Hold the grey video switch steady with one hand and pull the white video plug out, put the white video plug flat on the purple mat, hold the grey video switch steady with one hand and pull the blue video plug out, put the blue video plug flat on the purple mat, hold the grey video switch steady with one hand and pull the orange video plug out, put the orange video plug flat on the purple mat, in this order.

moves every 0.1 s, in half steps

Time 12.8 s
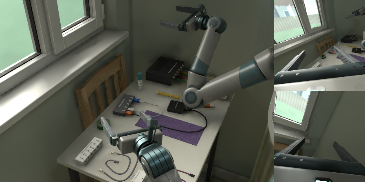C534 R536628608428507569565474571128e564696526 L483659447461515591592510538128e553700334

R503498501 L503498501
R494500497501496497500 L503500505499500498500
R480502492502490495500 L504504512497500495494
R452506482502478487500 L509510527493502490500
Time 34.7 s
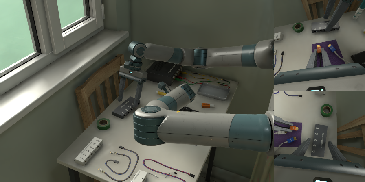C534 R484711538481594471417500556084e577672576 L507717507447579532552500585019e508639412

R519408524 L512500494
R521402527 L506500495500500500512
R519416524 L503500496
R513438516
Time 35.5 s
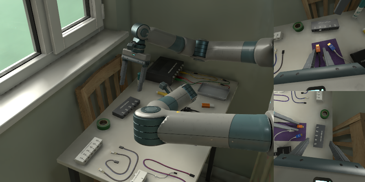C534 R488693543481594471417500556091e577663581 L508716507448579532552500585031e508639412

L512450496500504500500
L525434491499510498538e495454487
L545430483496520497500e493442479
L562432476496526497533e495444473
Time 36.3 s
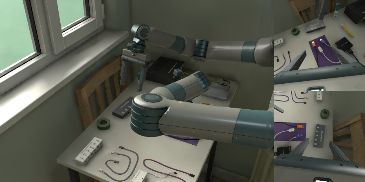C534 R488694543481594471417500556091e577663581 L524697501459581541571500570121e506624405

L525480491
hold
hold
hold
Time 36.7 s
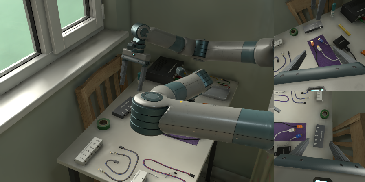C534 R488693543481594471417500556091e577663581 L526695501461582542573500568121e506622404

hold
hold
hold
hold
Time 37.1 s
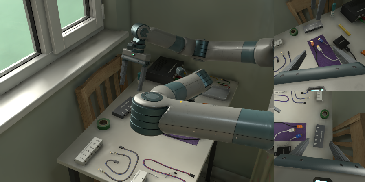C534 R488693543481594471417500556091e577663581 L526695501461582542573500568121e506622404

hold
hold
hold
hold
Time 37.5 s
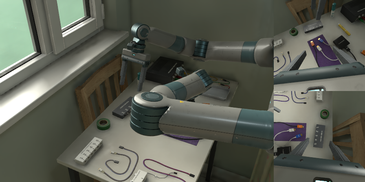C534 R488693543481594471417500556091e577663581 L526696501461582542573500568121e506622404

done
